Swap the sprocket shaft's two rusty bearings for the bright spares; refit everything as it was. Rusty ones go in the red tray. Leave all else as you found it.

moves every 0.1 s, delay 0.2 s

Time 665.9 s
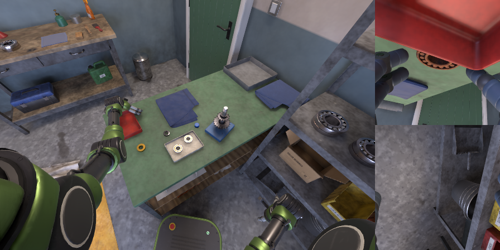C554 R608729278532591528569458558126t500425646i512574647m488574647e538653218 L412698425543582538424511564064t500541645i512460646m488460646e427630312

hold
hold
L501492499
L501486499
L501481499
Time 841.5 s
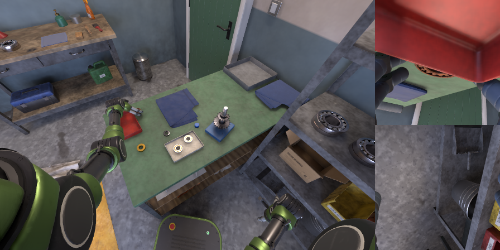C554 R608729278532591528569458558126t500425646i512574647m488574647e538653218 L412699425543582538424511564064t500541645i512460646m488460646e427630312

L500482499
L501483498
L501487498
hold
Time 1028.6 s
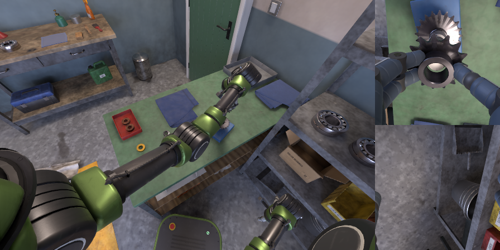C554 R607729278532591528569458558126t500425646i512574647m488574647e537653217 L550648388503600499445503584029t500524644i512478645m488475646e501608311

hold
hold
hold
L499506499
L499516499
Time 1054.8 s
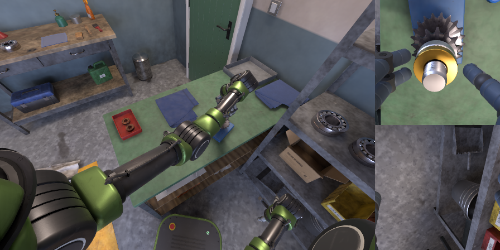C554 R607729278532591528569458558126t500425646i512574647m488574647e537653218 L550654388502600498438503579058t500538645i512463646m488463646e502607311

L488464498
L470473496
L452490494
L441508493500501501500
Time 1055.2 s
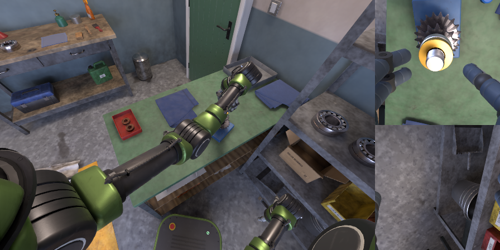C554 R607729278532591528569458558126t500425646i512574647m488574647e537653218 L545644388502600498438503579058t500538645i512463646m488463646e500608312

L437520492
L436526492
L437527492
L437528492
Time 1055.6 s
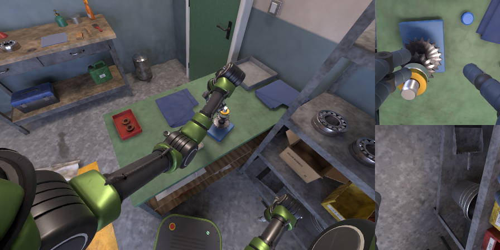C554 R607729278532591528569458558126t500425646i512574647m488574647e537653218 L525650386502600498439502579058t500538645i512463646m488463646e489623308

L437528492501501501500
L437528493
L437528493
L437528493
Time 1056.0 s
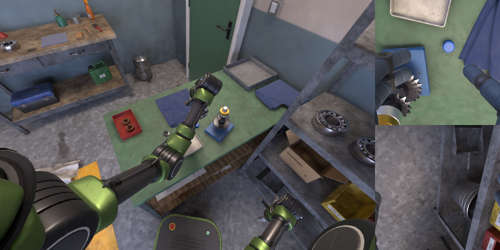C554 R607729278532591528569458558126t500425646i512574647m488574647e537653218 L505659384501600499440501580058t500538645i512463646m488463646e477635301

L437529492
L437529492
L439531492501501501500
L441534493
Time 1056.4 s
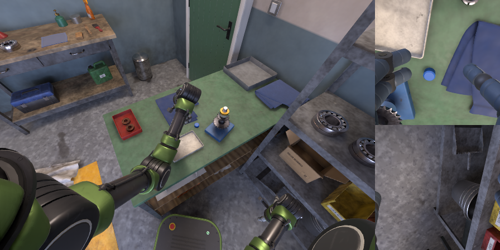C554 R607729278532591528569458558126t500425646i512574647m488574647e537653218 L484669382501600499440501580058t500538645i512463646m488463646e465643294

L449539494
L460545495
L473545496
L486540497
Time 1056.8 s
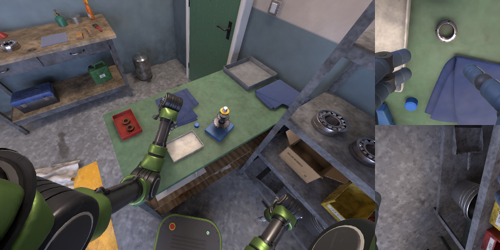C554 R608729278532591528569458558126t500425646i512574647m488574647e538653218 L468682380500600500441500580058t500538645i512463646m488463646e457648287

L494528498
hold
hold
hold
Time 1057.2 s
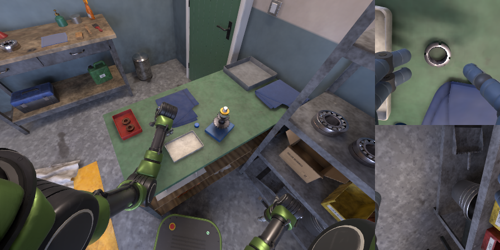C554 R608729278532591528569458558126t500425646i512574647m488574647e538653218 L466691380500600500441500580058t500538645i512463646m488463646e455650283

hold
hold
hold
L501499500
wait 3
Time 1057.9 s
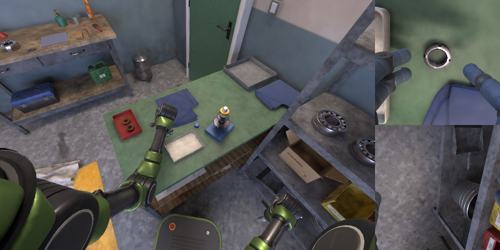C554 R608729278532591528569458558126t500425646i512574647m488574647e538653218 L466691380500600500441500580058t500538645i512463646m488463646e455650283

hold
L501506498t500498500i500502500m500501500
L501513498t500491499i500507500m500507500
L501519498t500497500i500502500m500502500
L500520499t500489498i500509499m500509499
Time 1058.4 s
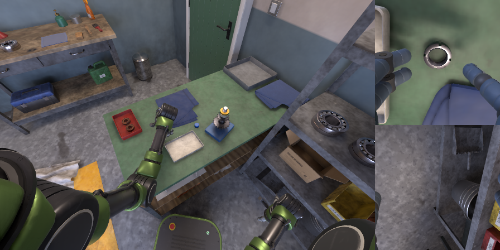C554 R608729278532591528569458558126t500425646i512574647m488574647e538653218 L466693380500600500441500580053t500535645i512465646m488465646e455650283

L499517499t500503500i500499500m500499500
L499514499t500504501
Lm500496501
L500504499
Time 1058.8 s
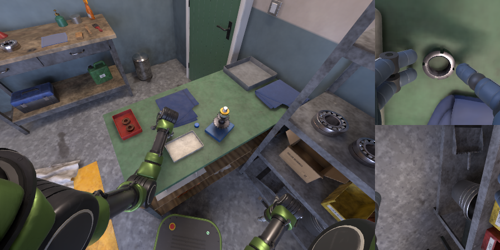C554 R608729278532591528569458558126t500425646i512574647m488574647e538653218 L466700380500600500441500580050t500534645i512467646m488467646e455650282

hold
hold
Lt500496500i500504500m500504500
Lt500488500i500512500m500512500
Lt500488500
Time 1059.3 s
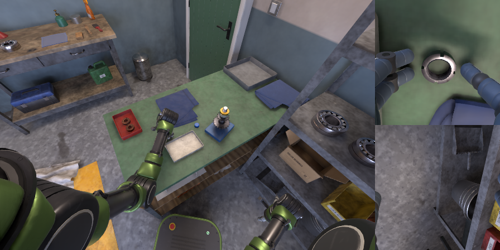C554 R608729278532591528569458558126t500425646i512574647m488574647e538653218 L467700380500600500441500580049t500534646i512468646m488467647e455650282

Lt500494499i500504500m500504500
Lt500485495i500510497m500510497
Lt500478492i500516495m500517495
L499498499t500478491i500517494m500518494
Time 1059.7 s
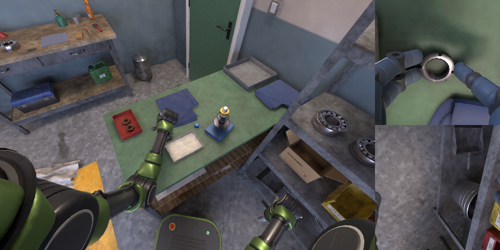C554 R608729278532591528569458558126t500425646i512574647m488574647e538653218 L467700380500600500441500580031t500524645i512476646m488476646e455650282

L499489499t500479492i500518494m500519494
L501477499
L505460500
L512447501
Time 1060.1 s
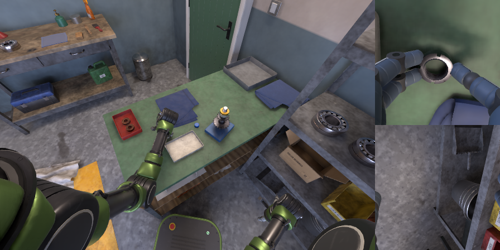C554 R608729278532591528569458558126t500425646i512574647m488574647e538653218 L466698379500600500441500580030t500523644i512477646m488476646e455650282

L523440502
L534440502500501500500
L545447503
L554455504
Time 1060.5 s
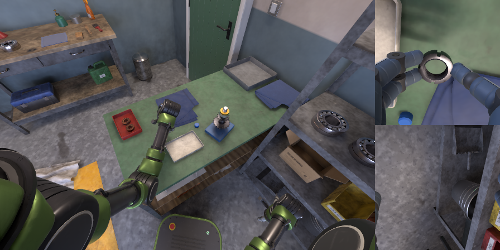C554 R608729278532591528569458558126t500425646i512574647m488574647e538653218 L473680380500600500441500581030t500523644i512477646m488476646e458648287

L560462505500501500500
L563466505500502500500
L564467505
L565468505
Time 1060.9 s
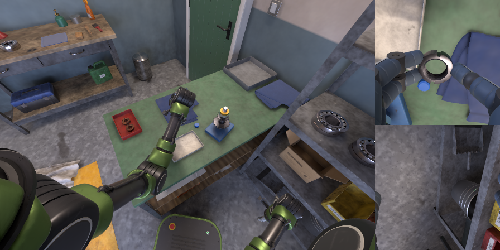C554 R607729278532591528569458558126t500425646i512574647m488574647e537653218 L494665382500600500442500582030t500523644i512477646m488476646e467642295

L565468505500501499500
L565469505500502499500
L565469505
L565469505
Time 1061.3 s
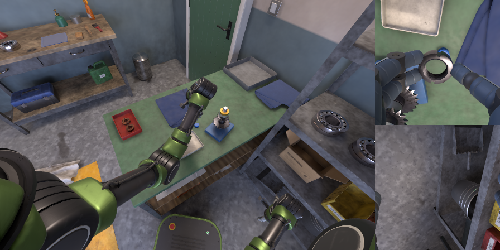C554 R607729278532591528569458558126t500425646i512574647m488574647e537653218 L512656384500600500443500582030t500523644i512477646m488476646e480633302

L565468505500501500500
L564469505
L563474505500502499500
L559483504
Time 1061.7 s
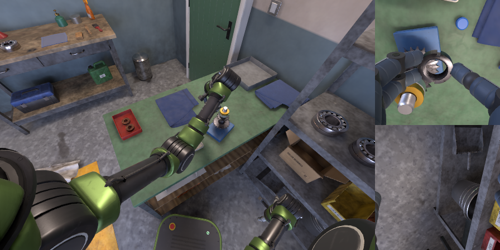C554 R607729278532591528569458558126t500425646i512574647m488574647e537653218 L534647386500600500444500583030t500523644i512477646m488476646e493620308

L542498503
L523510501
L507513500
hold
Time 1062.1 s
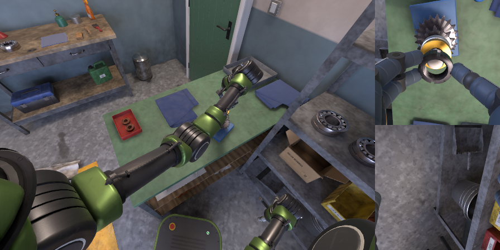C554 R607729278532591528569458558126t500425646i512574647m488574647e537653218 L550644388500600500445500584030t500523644i512477646m488476646e502607311

hold
hold
hold
hold
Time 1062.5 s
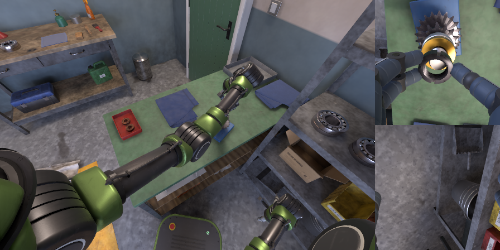C554 R607729278532591528569458558126t500425646i512574647m488574647e537653218 L550647388501600500445500584030t500523644i512477646m488476646e502608310

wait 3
L498499499t500480493
hold
hold
L498500499
L497502500501500498500
L496504500502500496500
L496505500502500496500
L497506500
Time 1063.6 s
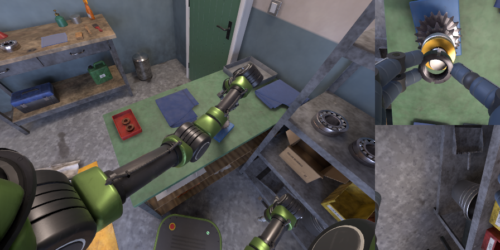C554 R607729278532591528569458558126t500425646i512574647m488574647e537653218 L550647388502600501445501584030t500523644i512477646m488476646e501609310

L498506500
L499506499
L499507499
L498508499
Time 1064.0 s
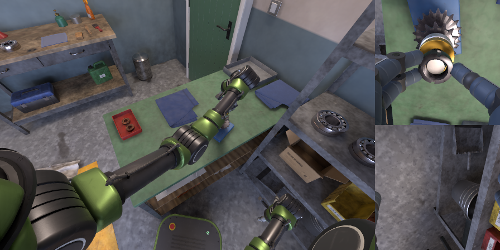C554 R607729278532591528569458558126t500425646i512574647m488574647e537653218 L550650388505600502445501584030t500523644i512477646m488476646e500611309

L498507499
hold
L498502498
hold
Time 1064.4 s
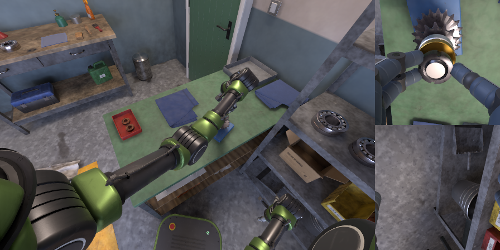C554 R607729278532591528569458558126t500425646i512574647m488574647e537653217 L550652388504600502445501584030t500523644i512477646m488476646e500612309

L498498499
hold
hold
hold
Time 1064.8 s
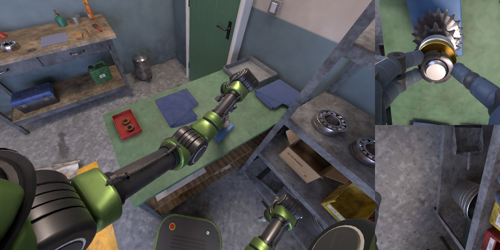C554 R607729278532591528569458558126t500425646i512574647m488574647e537653217 L550652388504600502445501584030t500524644i512477646m488476646e500612309

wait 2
L498498499501508499500
L498498499501516499500
L498499499501522500500
L498498499500524500500
L498499499500524500500
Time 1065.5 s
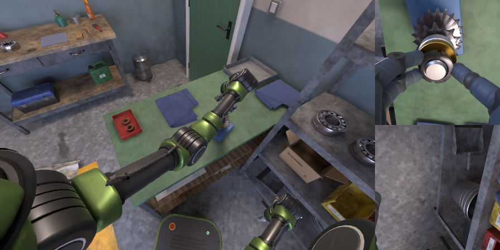C554 R607729278532591528569458558126t500425646i512574647m488574647e537653217 L550652388505600501454501589030t500524644i512477646m488476646e498614308

L498498499500523500500
L498499499501517500500
hold
hold
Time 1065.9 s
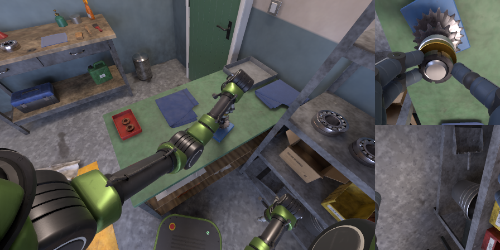C554 R607729278532591528569458558126t500425646i512574647m488574647e537653217 L550652388505600500479501598030t500524644i512477646m488476646e496618307

hold
hold
Lt500485495i500513496m500515495
Lt500495499i500505499m500505499
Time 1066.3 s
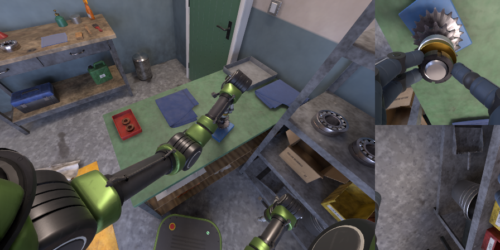C554 R607729278532591528569458558126t500425646i512574647m488574647e537653218 L550652388505600500484501599033t500526645i512476646m488475646e495618307

Lt500501500i500499500m500499500
Lt500502500i500498500m500498500
Lt500503500i500497500m500497500
Lt500503500i500496500m500496500
Lt500512500i500488500m500487500
Lt500519501i500480501m500480500
Lt500518501i500481501m500482500
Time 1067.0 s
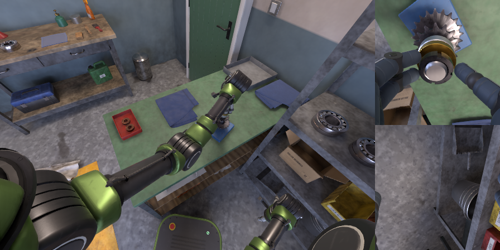C554 R607729278532591528569458558126t500425646i512574647m488574647e537653218 L550652388505600500484500599043t500531645i512471646m488469646e495618307

Lt500511500m500489500
Lm500496500
hold
L500499497t500501500
